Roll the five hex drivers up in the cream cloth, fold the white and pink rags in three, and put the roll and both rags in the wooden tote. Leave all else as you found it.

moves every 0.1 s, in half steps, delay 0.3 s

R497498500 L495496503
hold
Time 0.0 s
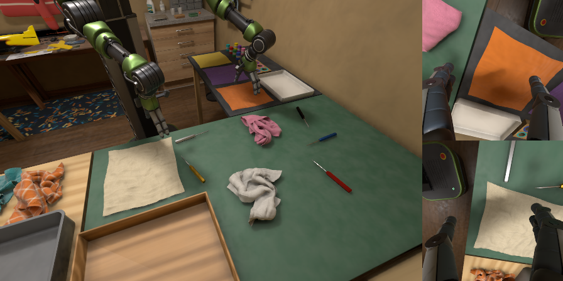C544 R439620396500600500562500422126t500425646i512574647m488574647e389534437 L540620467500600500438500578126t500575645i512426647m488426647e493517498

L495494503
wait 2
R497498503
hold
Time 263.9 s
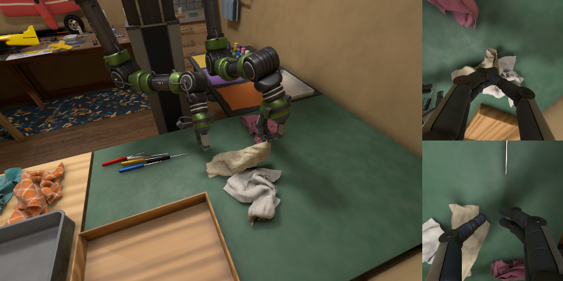C544 R488631376500600500471500596022t500480646i512519646m488519646e408586436 L543610361500600500567500426000t500503644i512500645m488494648e505582451

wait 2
R513502500
R530506500
R551512499
R567518496
R567524496
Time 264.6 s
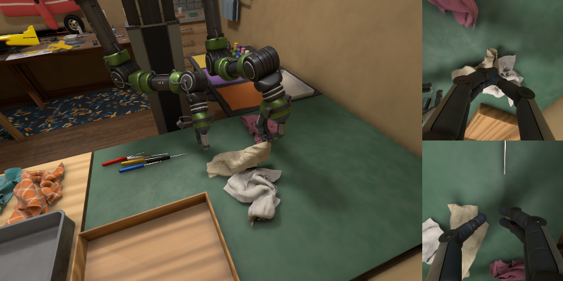C544 R488631376500600500471500596022t500480646i512519646m488519646e408586436 L543610361500600500567500426000t500503644i512500645m488494648e505582451

R560528498
R540528499
R522526499
R508518501
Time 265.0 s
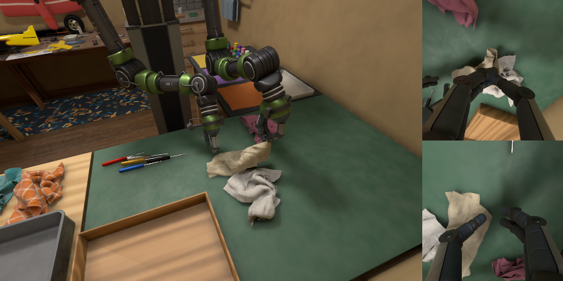C544 R497634375500600500471500596022t500480646i512519646m488519646e416583433 L543610361500600500567500426000t500503644i512500645m488494648e505582451

hold
hold
hold
hold
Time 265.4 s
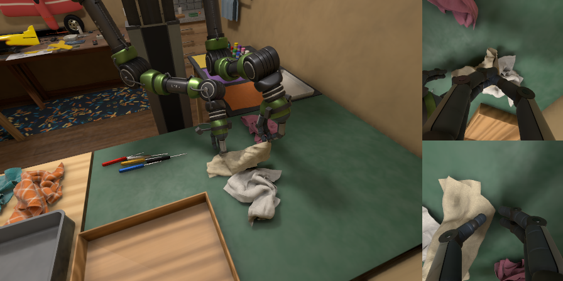C544 R503639375500600500471500596022t500480646i512519646m488519646e421582431 L543610361500600500567500426000t500503644i512500645m488494648e505582451

hold
R500504500 L497500503
R503512497 L496502505
R506520496 L495508507
R508524496 L497510509
R505522498 L497512509
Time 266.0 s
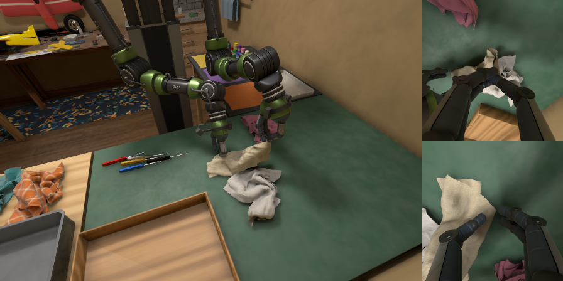C544 R503640375500600500471500596022t500480646i512519646m488519646e421582431 L543610361500600500567500426000t500503644i512500645m488494648e505582451

R502518501 L496512511
R499512502 L495510509
R499510502 L495508507
L496504505
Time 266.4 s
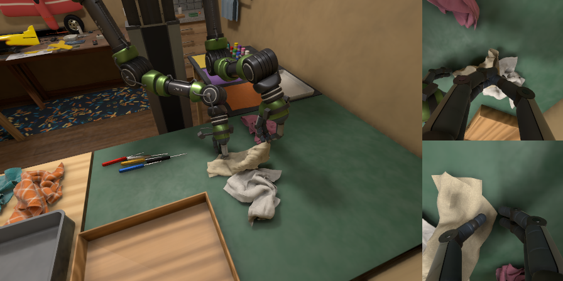C544 R505643374500600500471500596022t500480646i512519646m488519646e422581430 L543612362500600500567500426000t500503644i512500645m488494648e504583453

hold
Rt500499500
R497502501
hold
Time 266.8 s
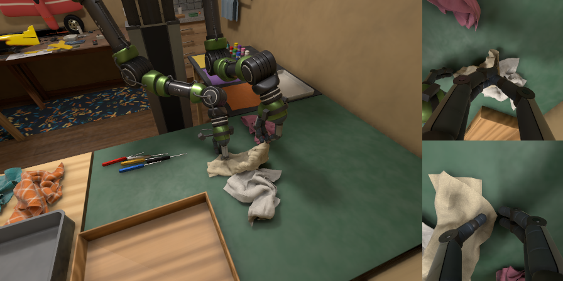C544 R505645374500600500471500596021t500481645i512519646m488519646e423581430 L542613363500600500567500426000t500503644i512500645m488494648e504583454

hold
Rt500504500i500495500m500496500
hold
Rm500496500
Rt500504500i500495500m500496500
Rt500504500i500495500m500496500
Ri500495500m500496500
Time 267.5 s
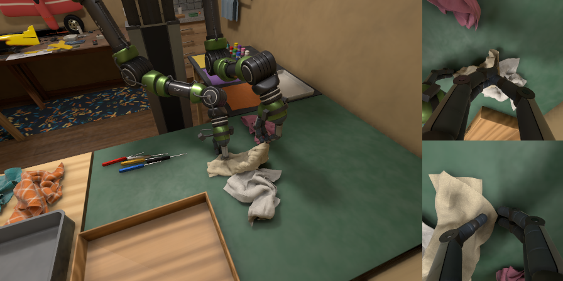C544 R505645374500600500471501596016t500483645i512516647m488517646e423581430 L542613363500600500567500426000t500503644i512500645m488494648e504583454

Rt500504500i500495500m500496500
Ri500495500m500496500
Rt500504501i500495500m500496500
Rt500504501i500495500m500495500
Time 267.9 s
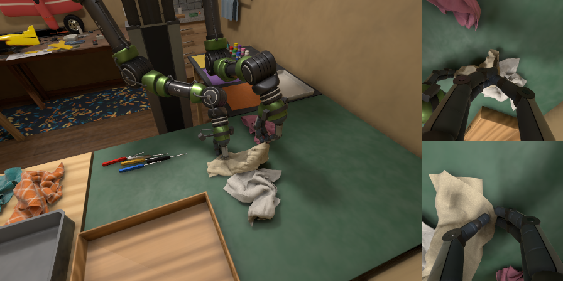C544 R505645374500600500471501596007t500487645i512511647m488512646e423581430 L542613363500600500567500426000t500503644i512500645m488494648e504583454

Rt500504500i500495500m500495500
Rt500505500i500495500m500495500
Rt500505500m500495500
Rt500501500m500495500
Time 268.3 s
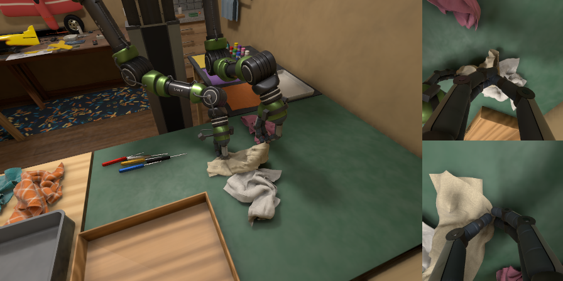C544 R505645374500600500471501596000t500491645i512505647m488508647e423581430 L542613363500600500567500426000t500503644i512500645m488494648e504583454

Rt500505498i500494498m500496499
Rt500509496i500491496m500493497
Rt500511495i500490495m500492496
hold
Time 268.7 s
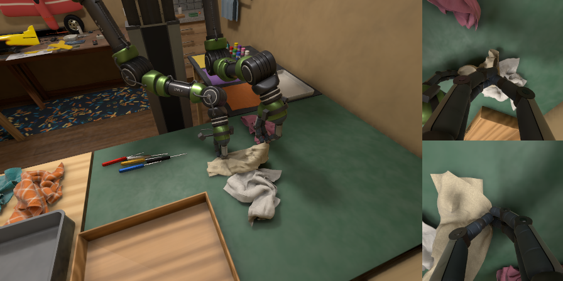C544 R505644374501600500471501596000t500492646i512504648m488504648e423581430 L542613363500600500567500426000t500503644i512500645m488494648e504583454

hold
Ri500491496
Rt500510496
hold
R497504503
hold
Rt500513494i500489495m500491495
Rt500520489i500482491m500484492
Rt500528483i500476487m500478488
Rt500528483m500478488
hold
Rm500478487
Ri500481488
hold
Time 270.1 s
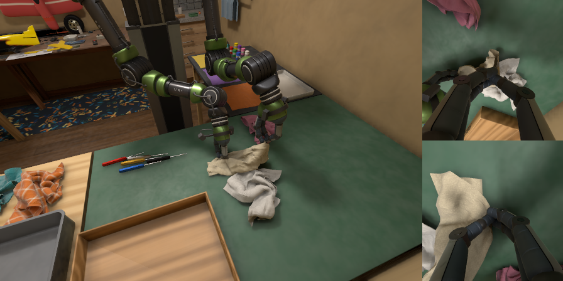C544 R505645374500600500471500596000t500495645i512498646m488505647e423581430 L542613363500600500567500426000t500503644i512500645m488494648e504583454

hold
R497494501 L498502506
R495486502 L496506511
R488472504t500525484 L493510519
R479460505 L491512526
R465454509 L489514530
R454452511 L491516531
R447452513 L491516531
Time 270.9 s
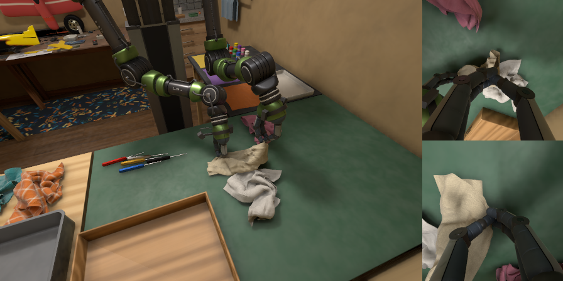C544 R504642375500600500471500596000t500495645i512498646m488505647e422581431 L542615365500600500567500426000t500503644i512500645m488494648e503584456

R444454514 L491518531
R444454514 L491516531
R446456515 L492516529
R453462513 L493514527
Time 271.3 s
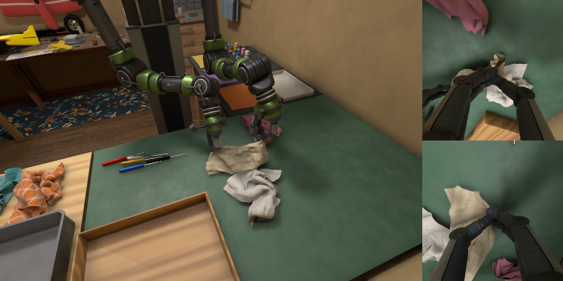C544 R497634376501600500471500596000t500496644i512498646m488505647e416583433 L541617370500600500567500426000t500503644i512500645m488494648e502585461

R463470510 L493510521
R477480505 L495506513
hold
hold
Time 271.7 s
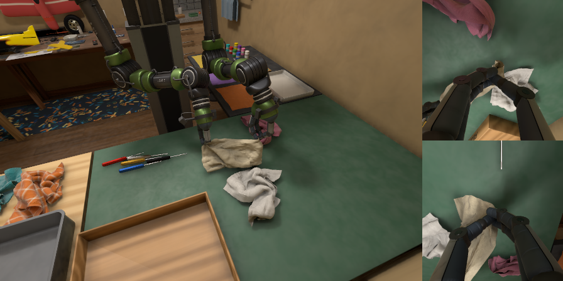C544 R489628378501600500471500596000t500496644i512498646m488505647e409586436 L540620374500600500567500426000t500503644i512500645m488494648e500587466

hold
hold
hold
R499500515 L496508501
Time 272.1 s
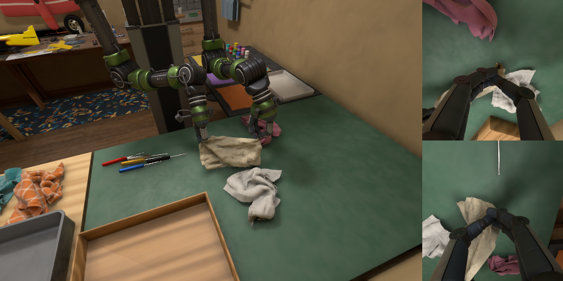C544 R487626379500600500471500596000t500496644i512498646m488505647e407586437 L540621375500600500567500426000t500503644i512500645m488494648e500587467

R503502529 L496520501500498500500
R504506550 L492536499500494500500
R507506564 L491548501500492500500
R508508575 L489556500500490500500
R508510579 L488556498500490500500
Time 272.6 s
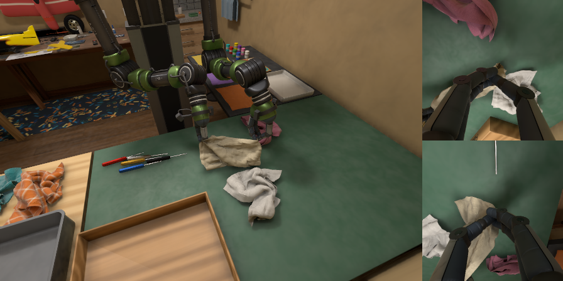C544 R487626381500600500471500596000t500496644i512498646m488505647e407586438 L539623375500600500567500426000t500503644i512500645m488494648e500587467

R510510575 L490552499501492498500
R509510571 L490548499500494500500
R507512564 L491540501
R507514558 L490534503498498499500
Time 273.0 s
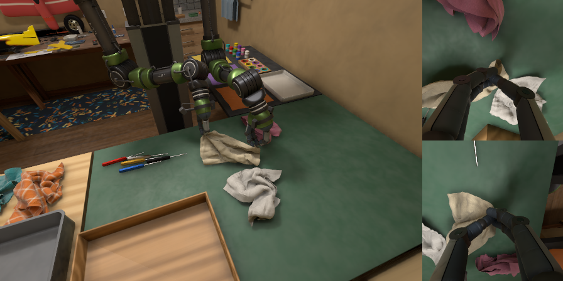C544 R489628393500600500471500596000t500496644i512498646m488505647e405587441 L538632375500600500571500430000t500502644i512500645m488494648e499587468

R509514554 L492528506
R507514551 L492526506
R506512544 L492522504
R505510535 L495518502
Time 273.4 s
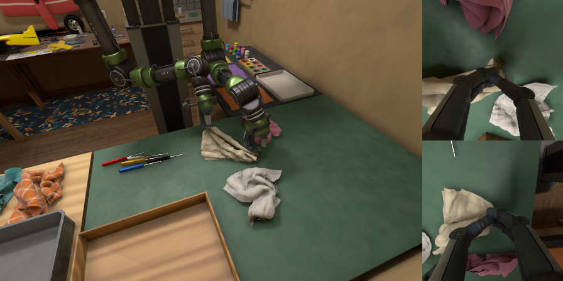C544 R490630403500600500471500596000t500496644i512498646m488505647e403587443 L536639375500600500573500431000t500502644i512500645m488494648e498587469

R501504522
R500502513 L497504501
hold
hold
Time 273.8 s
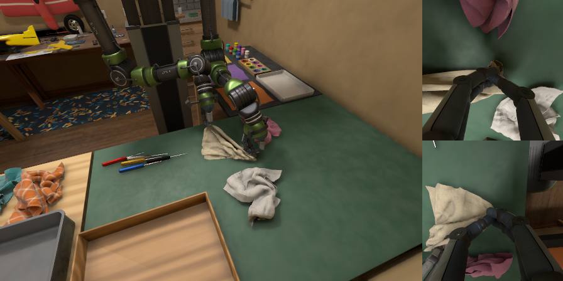C544 R492632410500600500471500596000t500496644i512498646m488505647e403587444 L536642375500600500573500431000t500502644i512500645m488494648e498587470

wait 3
Lt500479486i500514491m500523487
Lt500492494i500502497m500511493
Lt500512500i500485501m500492498
Lt500519502i500484502m500487499
Lt500524503i500482502m500483499
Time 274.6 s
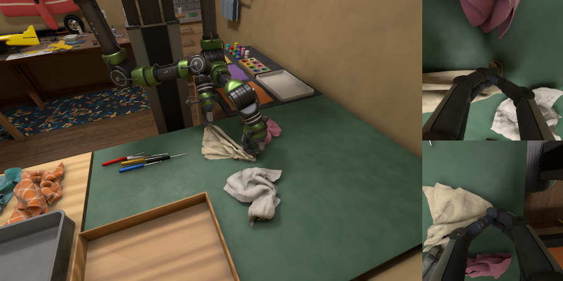C544 R492632411500600500471500596000t500496644i512498646m488505647e403587444 L535643375500600500573500431000t500502644i512500644m488494648e498587470

Lt500515502i500486502m500487500
Lt500506500m500494500
hold
hold
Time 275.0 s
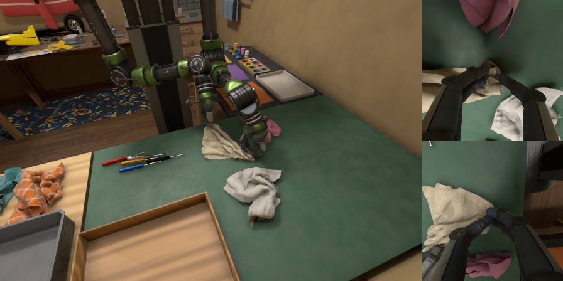C544 R492632411500600500471500596000t500496644i512498646m488505647e402587444 L536643375500600500573500431023t500522645i512483646m488480646e498587470

hold
L499492502
R499496502 L499482502
R499494502 L501468503
R497490501 L501458503
R493484502 L498458506
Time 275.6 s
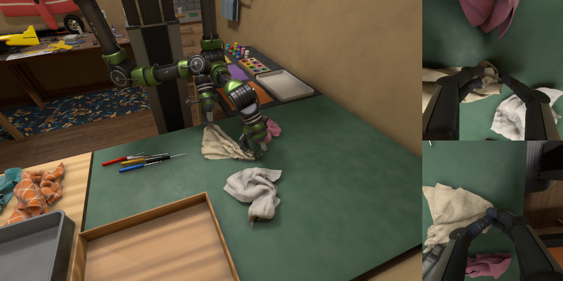C544 R492632411500600500471500596000t500496644i512498646m488505647e402587444 L536643375500600500573500431030t500524645i512477647m488477646e498587470

R488478504 L492462510
R480468508 L486472516
R477458511 L482480521
R472452514 L479486524
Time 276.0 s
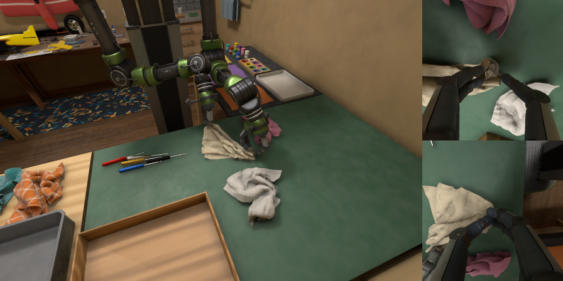C544 R492631411500600500471500596000t500496644i512498646m488505647e402587444 L536637375500600499573500431030t500524645i512477647m488477646e498587470

R472450514 L478488526
R469450515 L479490522
R470452513 L485492518
R475458512 L490494511
